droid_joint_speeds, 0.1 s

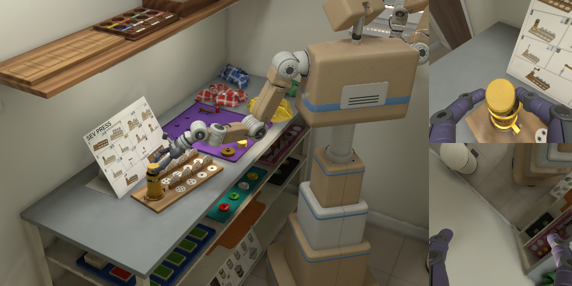R joints -31 143 20 110 -52 33 56, 360 -389 327, 0 0 -100, 0 100 0, 126, tips 0 -74 146, 0 74 147. L joints 0 20 115 90 -28 -58 92, -62 835 168, 3 79 -61, 100 -4 0, 38, tips 0 27 146, 0 -27 147. Torso joints 665. Base. Camera -1690 902 1285, 83 -16 -53, -19 -98 0

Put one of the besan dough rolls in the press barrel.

[0.00, 0.00, 0.00, 0.00, 0.00, 0.00, 0.00, 0.00, 0.000, 0.000, 0.000, 0.000, 0.000, 0.000, 0.01, -0.03, -0.06, 0.03, 0.06, 0.01, -0.01, 0.82, 0.000, 0.000, 0.000, 0.000, 0.000, 0.000, 0.000, 0.000, 0.000, 0.00]
